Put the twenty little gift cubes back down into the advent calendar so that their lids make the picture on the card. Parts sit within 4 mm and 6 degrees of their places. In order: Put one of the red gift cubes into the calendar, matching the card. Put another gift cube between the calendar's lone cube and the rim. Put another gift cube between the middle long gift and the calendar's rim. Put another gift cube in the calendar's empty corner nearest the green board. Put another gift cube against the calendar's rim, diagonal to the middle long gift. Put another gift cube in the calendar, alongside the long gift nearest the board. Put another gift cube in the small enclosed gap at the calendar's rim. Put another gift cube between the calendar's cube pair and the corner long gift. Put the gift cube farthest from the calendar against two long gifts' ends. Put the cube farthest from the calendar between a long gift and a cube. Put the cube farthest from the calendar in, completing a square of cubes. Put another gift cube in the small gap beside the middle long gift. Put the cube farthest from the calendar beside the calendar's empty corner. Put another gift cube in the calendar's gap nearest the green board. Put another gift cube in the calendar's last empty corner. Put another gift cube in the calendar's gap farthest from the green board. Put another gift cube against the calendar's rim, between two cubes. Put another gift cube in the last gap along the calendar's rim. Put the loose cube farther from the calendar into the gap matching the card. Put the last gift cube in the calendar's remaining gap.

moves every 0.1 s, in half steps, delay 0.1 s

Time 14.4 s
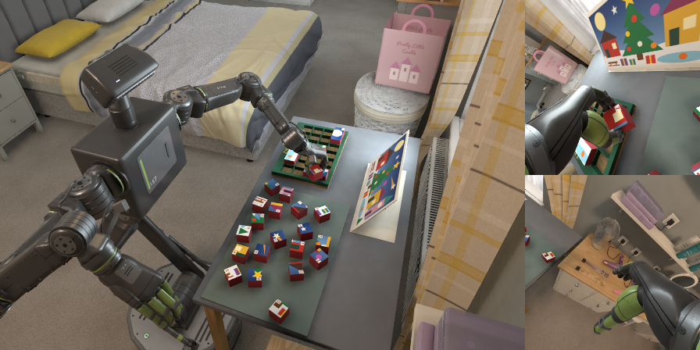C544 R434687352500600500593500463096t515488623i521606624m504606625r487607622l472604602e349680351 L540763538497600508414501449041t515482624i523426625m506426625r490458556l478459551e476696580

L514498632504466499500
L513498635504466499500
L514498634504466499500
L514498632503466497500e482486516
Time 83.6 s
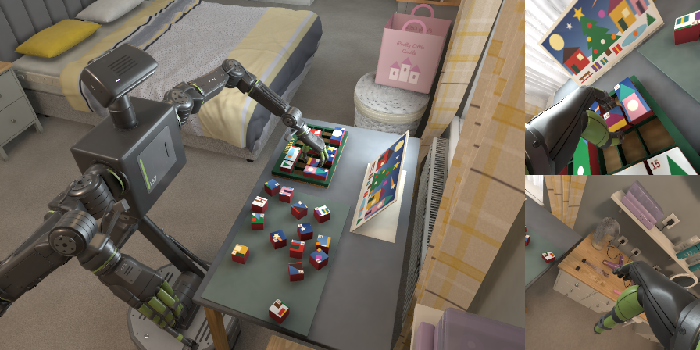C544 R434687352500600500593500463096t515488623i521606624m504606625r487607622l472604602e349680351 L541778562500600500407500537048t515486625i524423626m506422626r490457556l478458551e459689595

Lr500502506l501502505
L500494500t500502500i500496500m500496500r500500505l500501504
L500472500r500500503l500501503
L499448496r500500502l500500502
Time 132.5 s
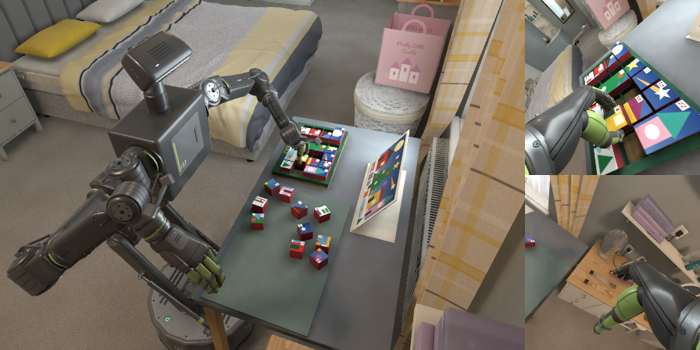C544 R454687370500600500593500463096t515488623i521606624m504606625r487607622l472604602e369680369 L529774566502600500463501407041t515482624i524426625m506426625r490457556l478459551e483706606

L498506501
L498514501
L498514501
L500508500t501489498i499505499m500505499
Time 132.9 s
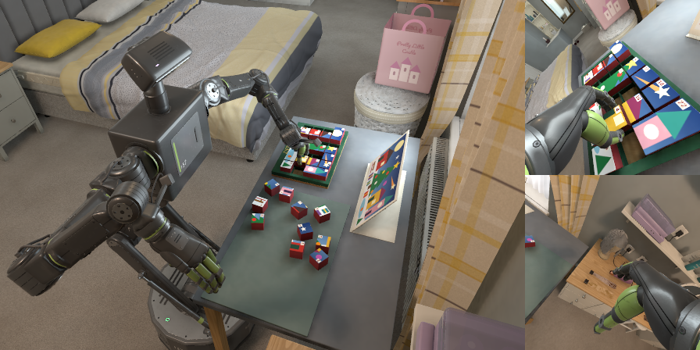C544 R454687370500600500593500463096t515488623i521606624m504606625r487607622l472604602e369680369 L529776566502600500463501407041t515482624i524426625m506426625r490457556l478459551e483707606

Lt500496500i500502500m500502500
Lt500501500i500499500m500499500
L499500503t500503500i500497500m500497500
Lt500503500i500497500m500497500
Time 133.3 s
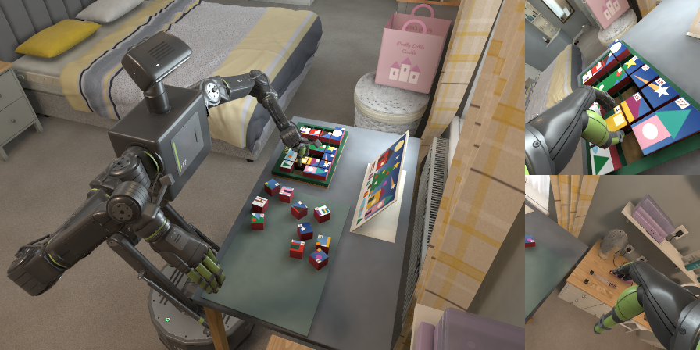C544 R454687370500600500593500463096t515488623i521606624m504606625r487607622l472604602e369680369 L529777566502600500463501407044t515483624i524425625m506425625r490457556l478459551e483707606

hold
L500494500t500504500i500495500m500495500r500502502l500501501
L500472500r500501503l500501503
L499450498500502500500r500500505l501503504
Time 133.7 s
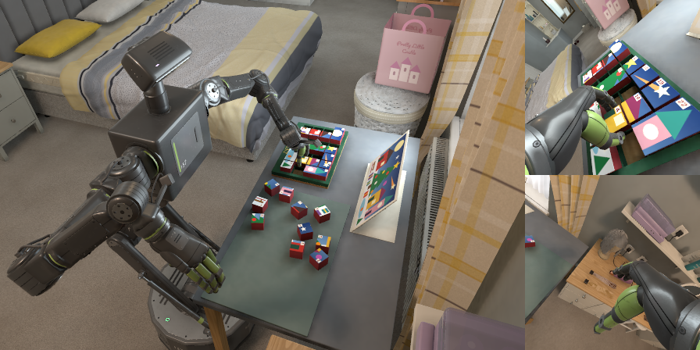C544 R454687370500600500593500463096t515488623i521606624m504606625r487607622l472604602e369680369 L529776566502600500463501407052t515487624i524420625m506420625r490458557l478459551e483707606

L500450483500510500500r500501506l501501505
L500462463500520500500r500501503
L504476429500534500500r500500502l500500502
L508484400502548499500r500500502l500500502
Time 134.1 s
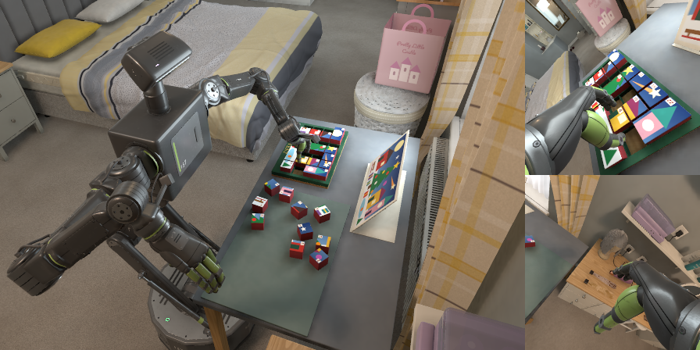C544 R454687370500600500593500463096t515488623i521606624m504606625r487607622l472604602e369680369 L529767561502600500454501411055t515488624i524418625m506418625r490459562l479461557e484705606

L507494377503560501500e543540444
L508498368503566501500r500500502l500500502e546536437
L509498359500572500500r500500502e544534433
L507498361500570500500e541528434
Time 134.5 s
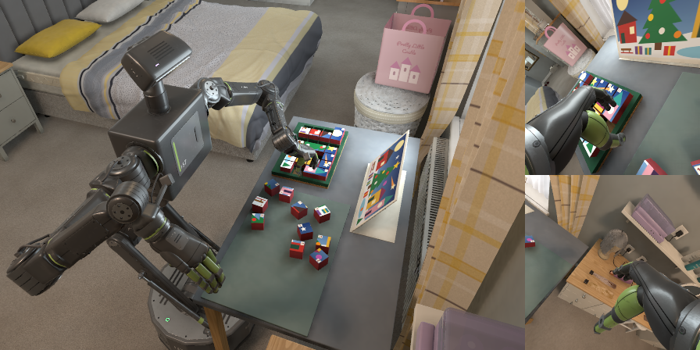C544 R454687370500600500593500463096t515488623i521606624m504606625r487607622l472604602e369680369 L531766534501600501419502441055t515488624i524418625m506418625r490459565l478461559e492713595

L506498362500570500500r500501501e539520431
L506498362500570500500e537514430
L507500361498570501500e536508428
L507498361498570501500
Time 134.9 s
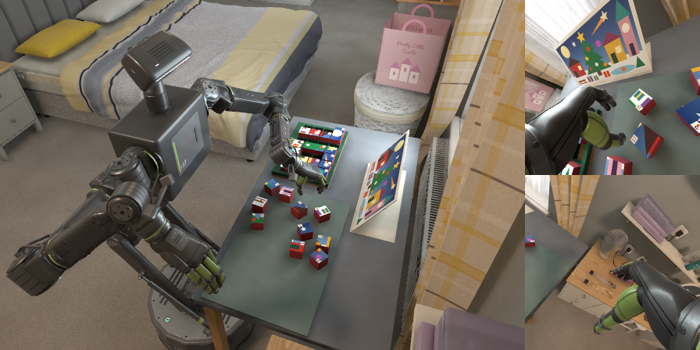C544 R454687370500600500593500463096t515488623i521606624m504606625r487607622l472604602e369680369 L532766503501600501401502489055t515488624i524418625m506418625r490460566l478461559e501718579

L506498362498570501500
L506498362498570501500
L506500362498570501500e526490419
L504504365498570501500e523486416
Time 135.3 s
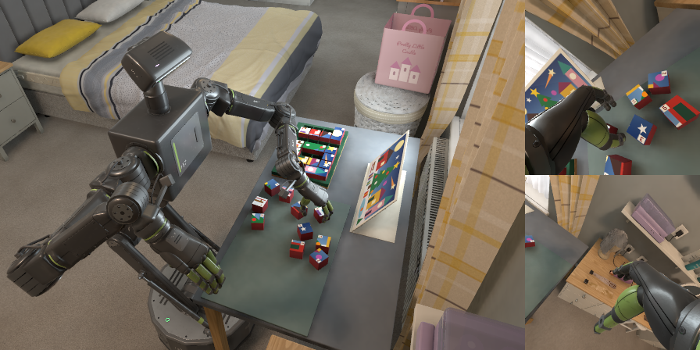C544 R454687370500600500593500463096t515488623i521606624m504606625r487607622l472604602e369680369 L534766473501600501408500540055t515488624i524418625m506418625r490460566l478461559e507718562

L505508377498562501500e517486418
L504512395498554501500
L504512423498540501500
L502510452496526501500
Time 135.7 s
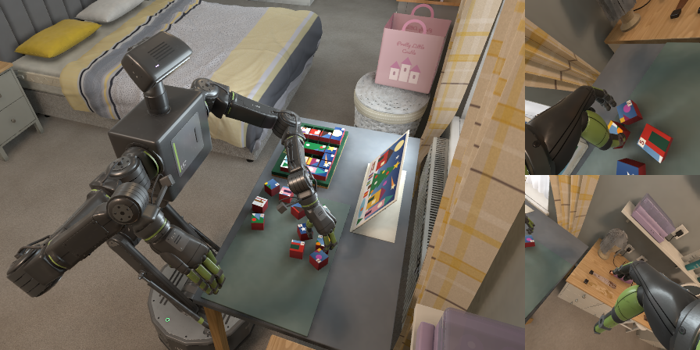C544 R454687370500600500593500463096t515488623i521606624m504606625r487607622l472604602e369680369 L534768448501600502435499576055t515488624i524418625m506418625r490460566l478461559e511715544

L502508478496512501500
hold
hold
hold
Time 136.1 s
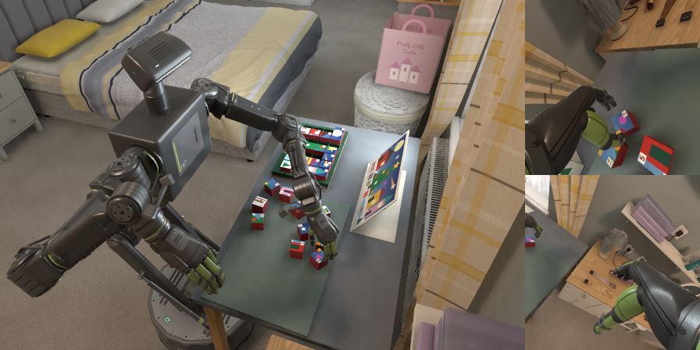C544 R454687370500600500593500463096t515488623i521606624m504606625r487607622l472604602e369680369 L535770443500600501441499581055t515488624i524418625m506418625r490460566l478461559e511715539

hold
hold
L500498504
hold
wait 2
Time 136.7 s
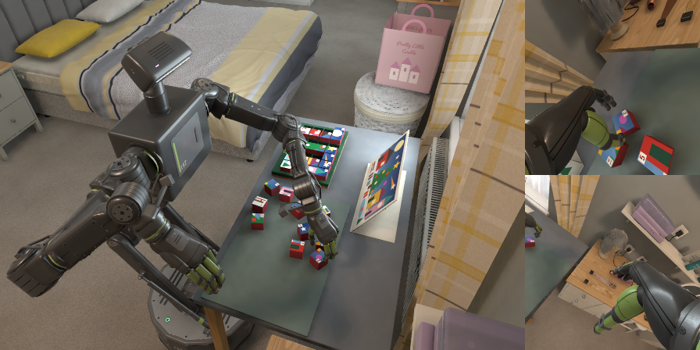C544 R454687370500600500593500463096t515488623i521606624m504606625r487607622l472604602e369680369 L535770443500600501441500581055t515488624i524418625m506418625r490460566l478461559e511715539

L499510503
L500524504
L497532503
L499528503t500495500i500505500m500505500
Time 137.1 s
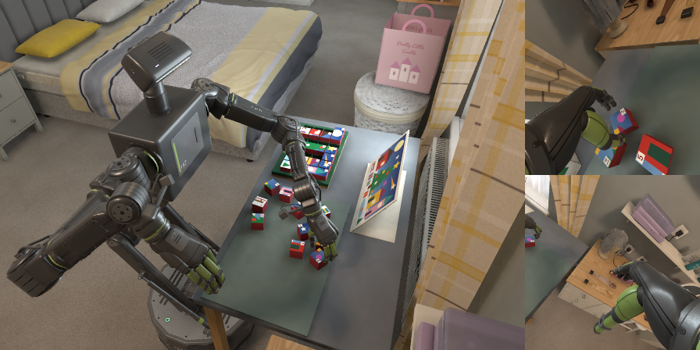C544 R454687370500600500593500463096t515488623i521606624m504606625r487607622l472604602e369680369 L535774444500600501441499581055t515488624i524418625m506418625r490460566l478461559e510717539

L499520503
L498512501t500495500i500505500m500505500
L498504501t500496500i500505500m500505500
Lt500496500i500505500m500505500
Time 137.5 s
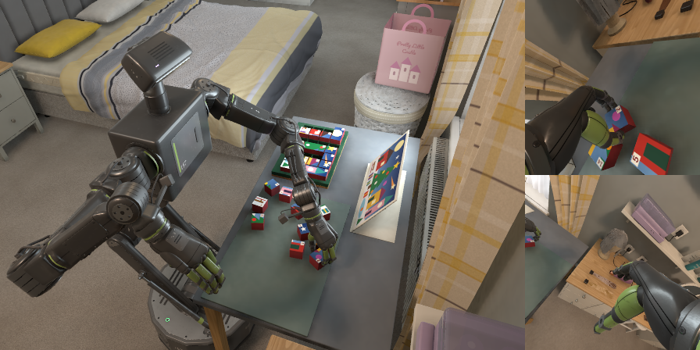C544 R454687370500600500593500463096t515488623i521606624m504606625r487607622l472604602e369680369 L534778443500600501441499581045t515483624i524424625m506423625r490460566l478461559e509719539

Lt500501500i500501500m500501500
Lt500495499i500501499m500502499r500500499
L499496503t501488498i499504499m500504498r500500497l501500497
L499484503t501485497i499506499m500506498
L499466503t501486498r500500497
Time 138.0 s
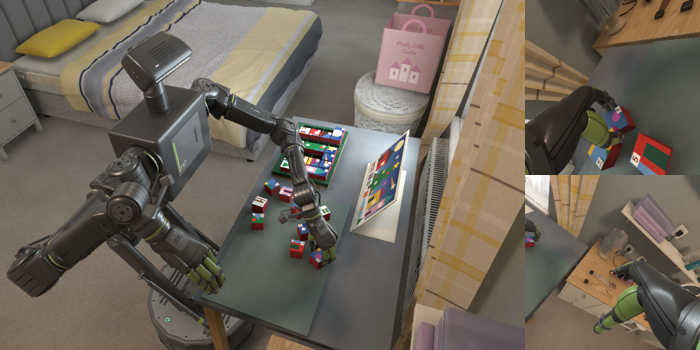C544 R454687370500600500593500463096t515488623i521606624m504606625r487607622l472604602e369680369 L534778444500600501441499581042t515482624i524425625m506425625r490460565l478461559e509719539

L499448503i499508499m500507499r500500497l501499497
L500440504r500500497
L501442519500492500500r500500497l500499498e514472514
L502456538502482499500t500486498m500507498r500500497l500500498
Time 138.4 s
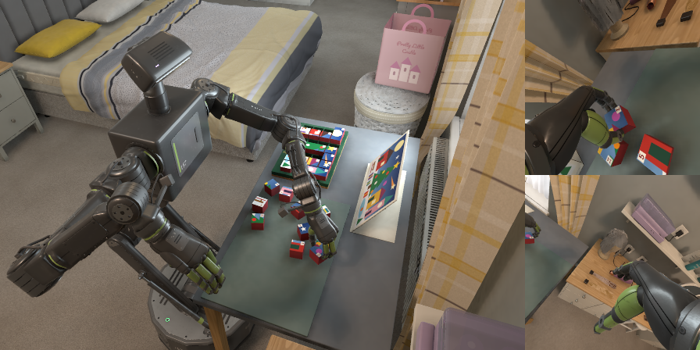C544 R454687370500600500593500463096t515488623i521606624m504606625r487607622l472604602e369680369 L535769444500600501441500581041t515482624i523426625m506426625r490460561l479460555e511716540

L503470568502470499500
L506482597503456501500i500507499r500499498l500499498
L508492617503446501500
L510496627504440500500e489500575
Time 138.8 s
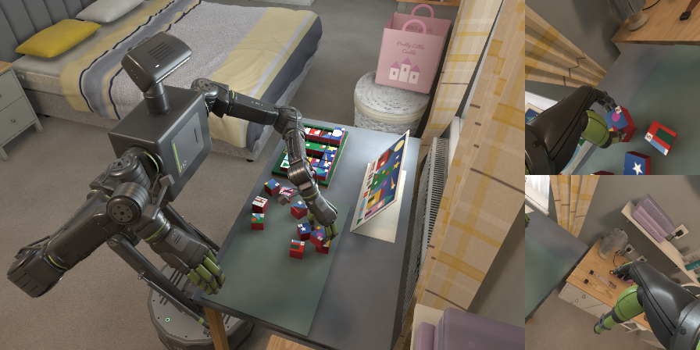C544 R454687370500600500593500463096t515488623i521606624m504606625r487607622l472604602e369680369 L536762457500600502425499566041t515482624i524426625m506426625r491460558l479460552e512713550

L509500632504438500500r499499499l500499499e486496574
L509500632504438500500
L510500634504438500500
L511500636506436500500t501485497r500498499
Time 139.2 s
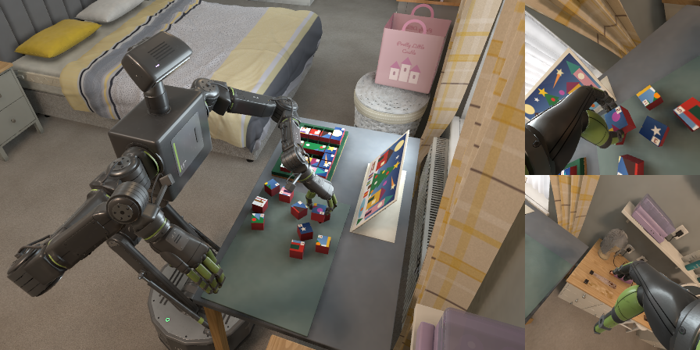C544 R454687370500600500593500463096t515488623i521606624m504606625r487607622l472604602e369680369 L538761484499600503404498527041t515482624i524426625m506426625r490459557l478458551e509713567

L509500632506436500500e476492559
L509500632506438500500e475486557
L513500635506438500500e473484558
L510502634506438500500e472484554
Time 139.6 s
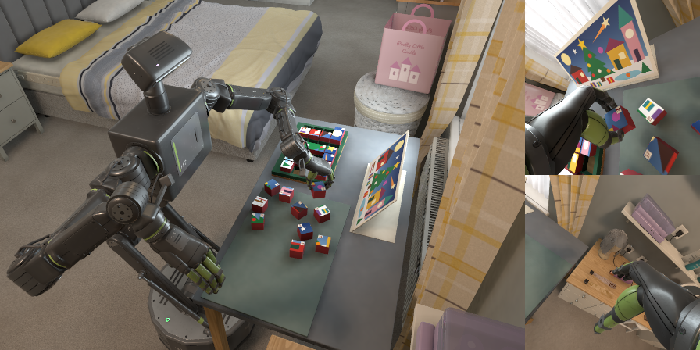C544 R454687370500600500593500463096t515488623i521606624m504606625r487607622l472604602e369680369 L541761513498600506402499480041t515482624i524426625m506426625r490457556l478458551e503712581

L510498634507436497500e472484550
L509498632507438497500e472482548
L509500632507438495500e472480543
L509502632507438495500
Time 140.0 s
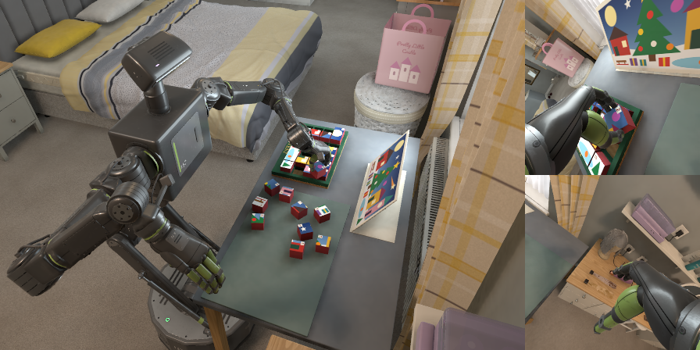C544 R454687370500600500593500463096t515488623i521606624m504606625r487607622l472604602e369680369 L543761541496600509421503439041t515482624i524426625m506426625r490457556l478458551e497708592

L510504617505446496500
L506506601506452498500
L505506573506466498500
L502506549504476499500t502486497
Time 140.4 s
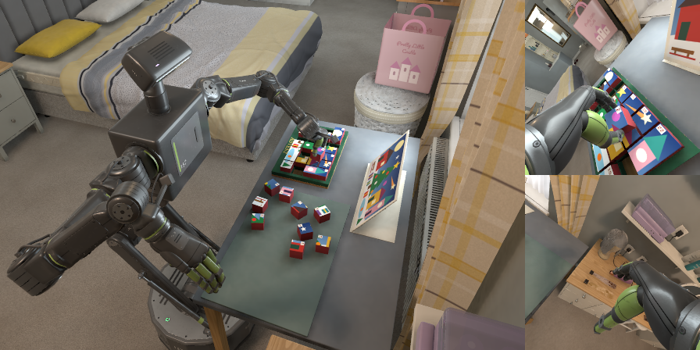C544 R454687370500600500593500463096t515488623i521606624m504606625r487607622l472604602e369680369 L545762566495599511453507412041t515482624i524426625m506426625r490457556l478458551e492705600

L501502523
hold
hold
hold
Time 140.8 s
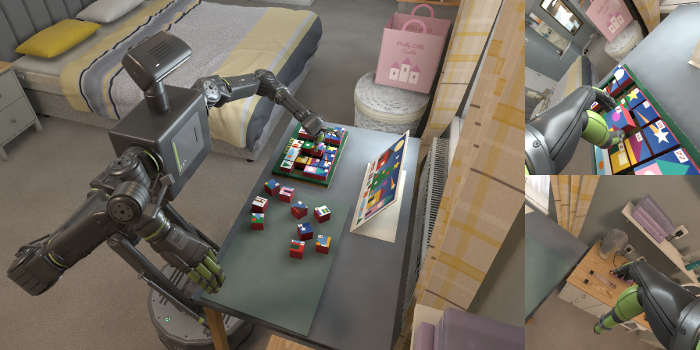C544 R454687370500600500593500463096t515488623i521606624m504606625r487607622l472604602e369680369 L546763573495599512462509408041t516482624i524426625m506426625r490457556l478458551e490704601

hold
hold
L499498498
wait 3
L496512501
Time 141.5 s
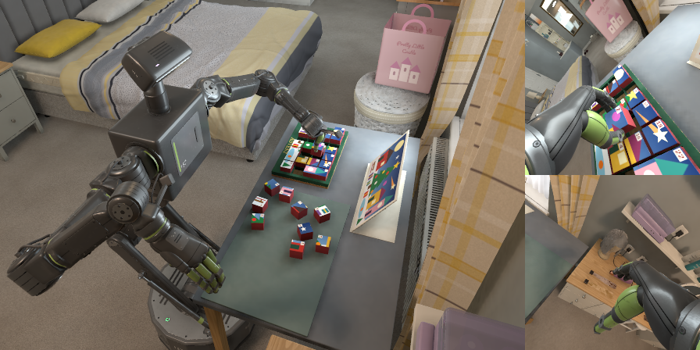C544 R454687370500600500593500463096t515488623i521606624m504606625r487607622l472604602e369680369 L546763572495599512462509408041t516482624i524426625m506426625r490457556l478458551e491704601

L495526504501498497500
L495532504
L496526501
L499518498
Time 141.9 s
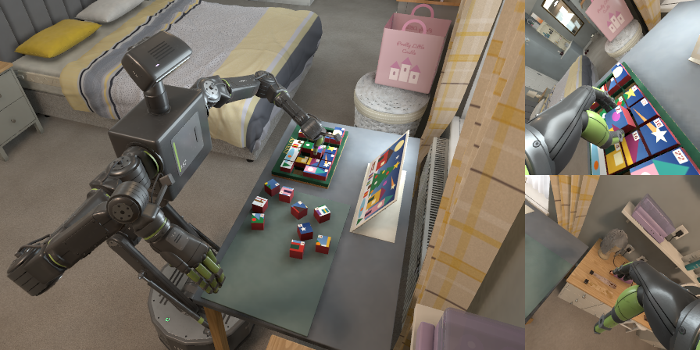C544 R454687370500600500593500463096t515488623i521606624m504606625r487607622l472604602e369680369 L545768573496599513463510408041t516482624i524426625m506426625r490457556l478458551e490706601

L500514496
L502510495
L502508495497502499500
L498506501492502497500
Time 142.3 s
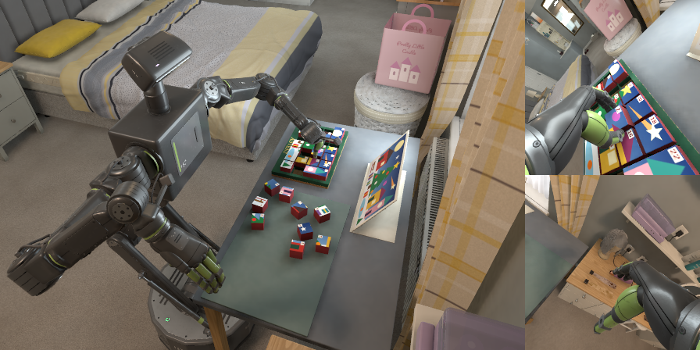C544 R454687370500600500593500463096t515488623i521606624m504606625r487607622l472604602e369680369 L546772572496599513463510408041t516482624i524426625m506426625r490457556l478458551e491708599

L494504507487500494500
L493504509484500493500
L495504509487500494500
L496500506492500497500
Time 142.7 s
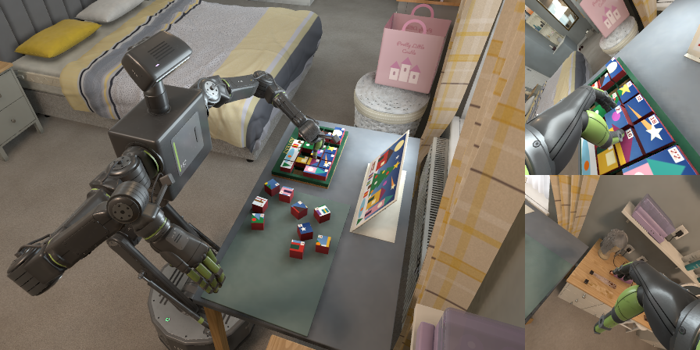C544 R454687370500600500593500463096t515488623i521606624m504606625r487607622l472604602e369680369 L545773573499600505463504407041t516481624i524426625m506426625r490457556l478458551e488706603

hold
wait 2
Lt500493499i500504499m500504499
Lt500499500i500500501m500501500
Lt500502500i500498500m500498500
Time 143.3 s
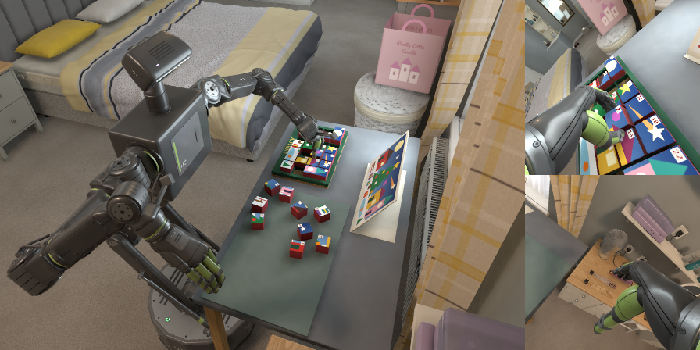C544 R454687370500600500593500463096t515488623i521606624m504606625r487607622l472604602e369680369 L545773573500600501462501407041t516482624i524426625m507426625r490457556l478458551e487705604

Lt500503500i500497500m500497500
hold
Lt500501500i500498500m500498500
L500492500t500504500i500496500m500495500r500500503l500501501
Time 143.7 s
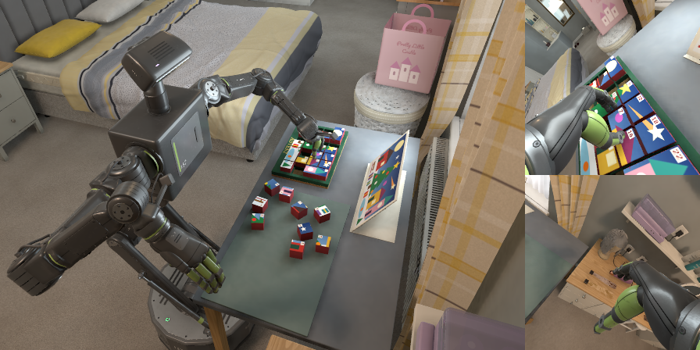C544 R454687370500600500593500463096t515488623i521606624m504606625r487607622l472604602e369680369 L545773573500600501463502407047t516485624i524423625m507423625r490457556l478458551e487705604

L500482500r500501504l501502505
L500472494500502500500t499503500r500502507l500502504
L497468477500508500500i499499500r500501504l500501506
L495472450500520500500r500500503l500501504
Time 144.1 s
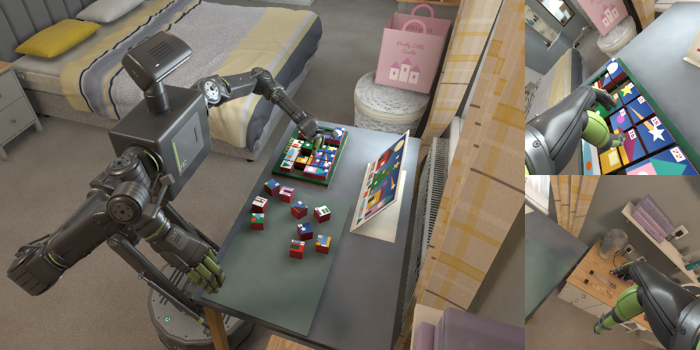C544 R454687370500600500593500463096t515488623i521606624m504606625r487607622l472604602e369680369 L545770573501600501462502407055t516488624i524419625m507418625r490458561l479460555e487704605

L496482420500530500500r500500502l501500503e523508478
L495490396500538500500r500500502
L494494377498546501500
L494498371500548500500r500501501l500500501
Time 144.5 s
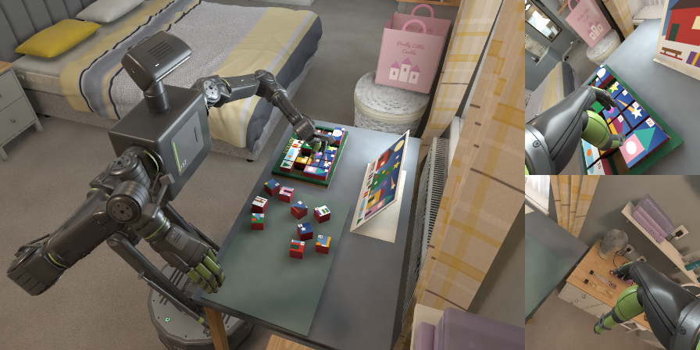C544 R454687370500600500593500463096t515488623i521606624m504606625r487607622l472604602e369680369 L544766557501600501444502417055t515489624i523419625m507418625r490459564l479461559e491706600

L494498371500548500500r500501501
L493498369500548500500
L493498369500548500500e538522429
L494498371498548501500e536516428
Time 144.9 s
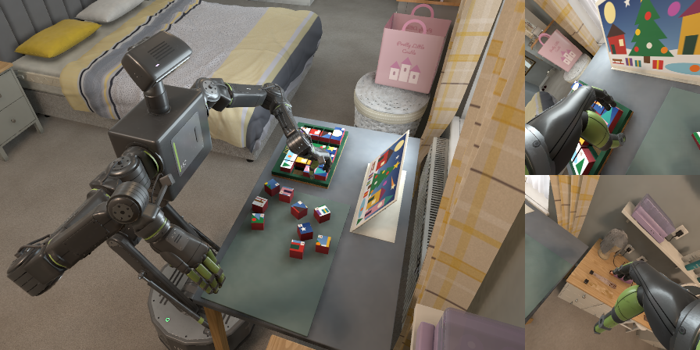C544 R454687370500600500593500463096t515488623i521606624m504606625r487607622l472604602e369680369 L543766529500600501418501442055t515489624i523419625m507418625r490459565l479461560e499714586

L494498371498550501500e533512427
L493500374500548500500e529512422
L494498371500548500500e526508419
L493498369498548501500e521506418
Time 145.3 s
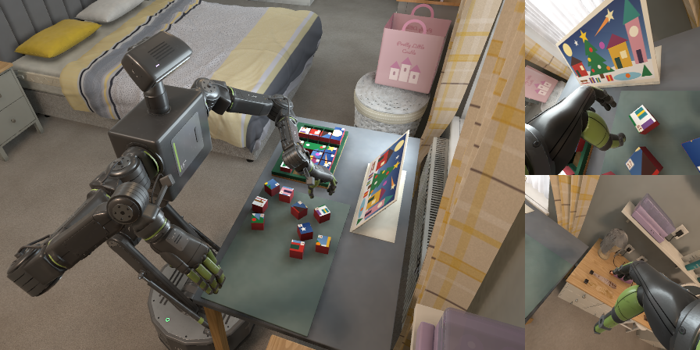C544 R454687370500600500593500463096t515488623i521606624m504606625r487607622l472604602e369680369 L542766501500600502403501475055t515489624i523419625m507418625r490459566l479461560e506716570

L493500374497548499500e518502420
L493506380497546499500e513502424
L496510392497542499500e507502431
L495514418498532501500e501504444
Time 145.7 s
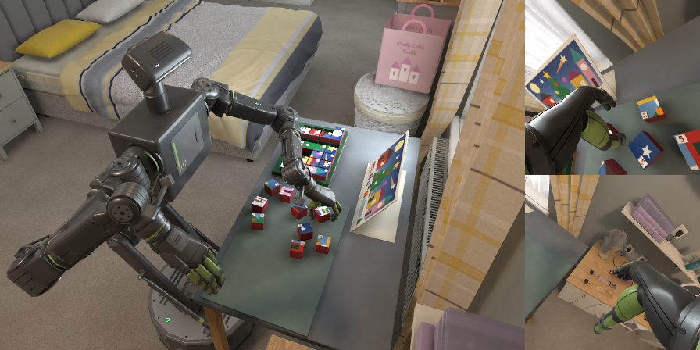C544 R454687370500600500593500463096t515488623i521606624m504606625r487607622l472604602e369680369 L540767473501600501401500510055t515489624i523419625m507418625r490459566l479461560e510717552

L497512443498522501500e499502460
L498508468498512501500
hold
L499500503
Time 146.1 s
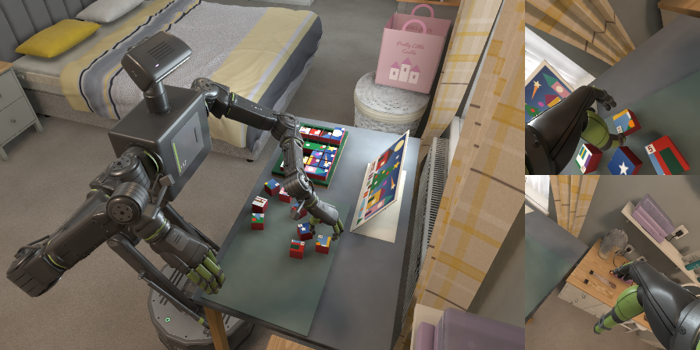C544 R454687370500600500593500463096t515488623i521606624m504606625r487607622l472604602e369680369 L540770458500600501404500528055t515489624i523419625m507418625r490459566l479461560e510717542

hold
hold
hold
hold
hold
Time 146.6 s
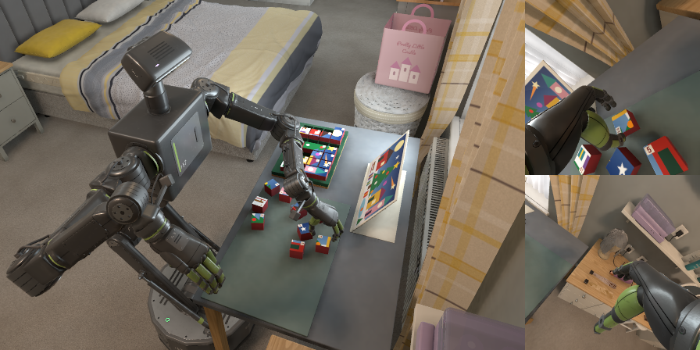C544 R454687370500600500593500463096t515488623i521606624m504606625r487607622l472604602e369680369 L540770458500600501404500528055t515489624i523419625m507418625r490459566l479461560e510718542

L500498504
hold
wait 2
L501510502500502500500
L501524502
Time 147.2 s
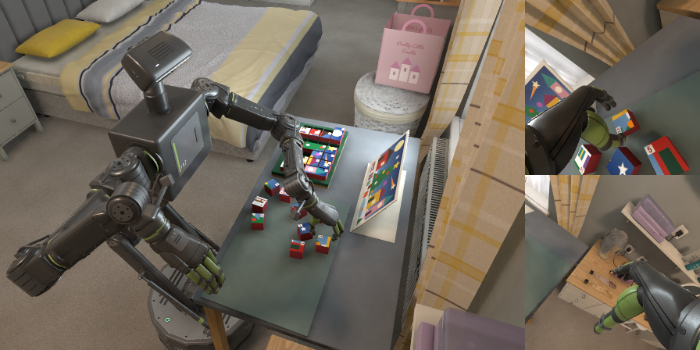C544 R454687370500600500593500463096t515488623i521606624m504606625r487607622l472604602e369680369 L540770459500600501404500528055t515489624i523419625m507418625r490459566l479461560e510718543

L499530503499502498500
L499528503t500494500i500505500m500505500
L499522503
L499514503i500505500m500505500
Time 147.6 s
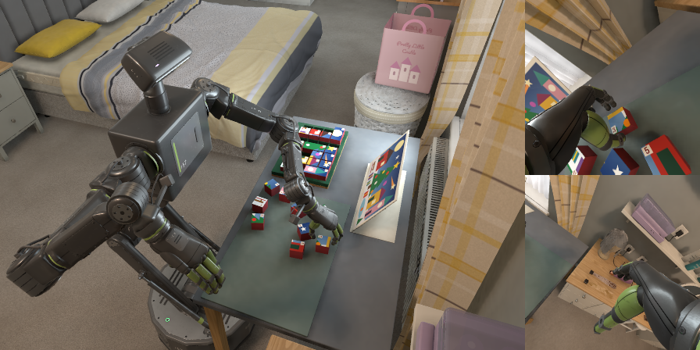C544 R454687370500600500593500463096t515488623i521606624m504606625r487607622l472604602e369680369 L540776459501600501404501529053t515487624i523420625m507419625r490459566l479461560e509720543

Lt500496500i500505500m500505500
Lt500496500i500505500m500505500
Lt500501500i501500500m500505500
Lt500496499i500502499m500502499
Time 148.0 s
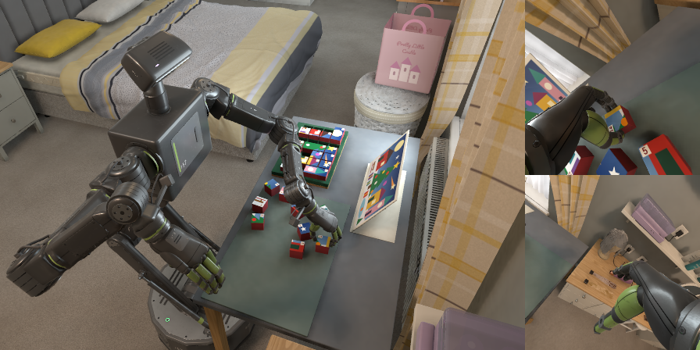C544 R454687370500600500593500463096t515488623i521606624m504606625r487607622l472604602e369680369 L540778459501600501404501529043t515483624i524426626m507425626r490459566l479461560e508721543

L499496503t501489499i500504499m500503499r500500498l500500498
L499484503t501484498i499507499m499505498r500500497l501500497
L499466503r500500497
L499448503t501485498i499509499m500508498r500500497l501499497
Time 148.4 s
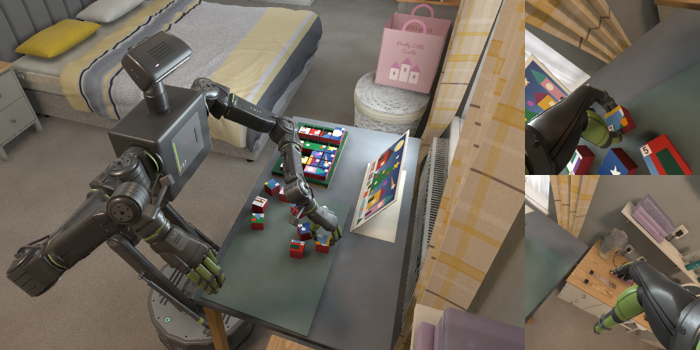C544 R454687370500600500593500463096t515488623i521606624m504606625r487607622l472604602e369680369 L540776459501600501404501529041t515482624i524426625m506426625r490459563l479461557e508721543

L500438504500502500500r500500497e517470504
L497444519500508500500r500500497l500500498e515470522
L495456541498514501500t501485497r500500497l500500498e509476550
L495470573498526501500e500478592
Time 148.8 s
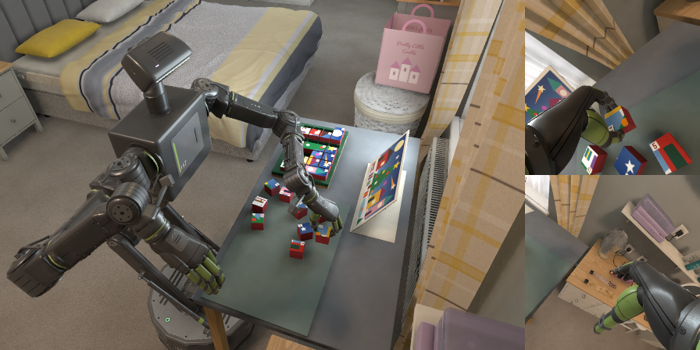C544 R454687369500600500593500463096t515488623i521606624m504606625r487607622l472604602e369680369 L540765461501600501406501533041t515482625i524426626m507426625r490460560l479460555e511716545

L494482599497538499500m499507498r500499498l500499498e489474625
L493490623497548499500e472466651
L489496636497554499500e453456658
L488498638497556499500r499499499l500499498e438446652
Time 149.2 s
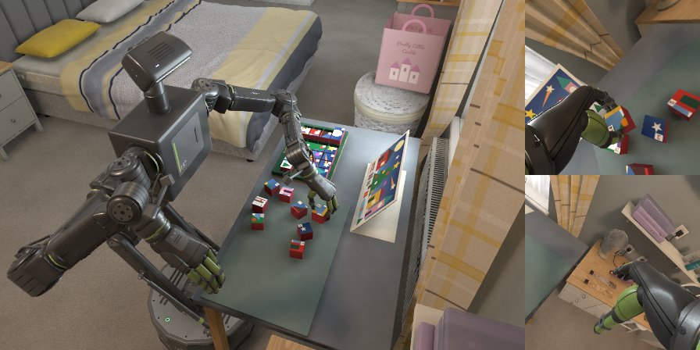C544 R454687370500600500593500463096t515488623i521606624m504606625r487607622l472604602e369680369 L539761483502600499419502559041t515482624i524426626m506426625r490459557l479459552e509710571

L489500636497554499500e429440631
L492500621497548497500e435438601
L494498610497542497500r500499499e440444577
L495498601497540499500
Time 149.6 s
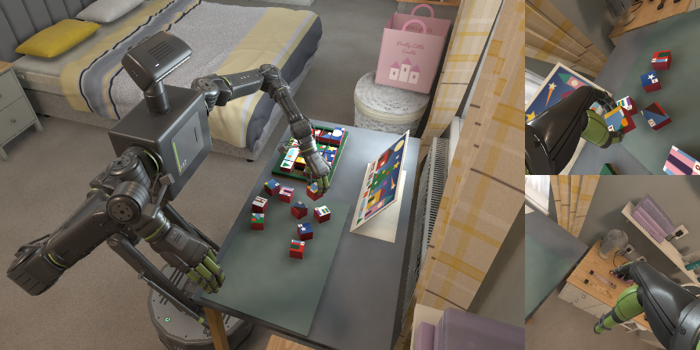C544 R454687370500600500593500463096t515488623i521606624m504606625r487607622l472604602e369680369 L537761510503600497447505585041t515482624i524426626m506426625r490458557l478458551e495698598

L495498597497538499500
L495500597497538497500
L494500599499538496500
L493500606499542496500
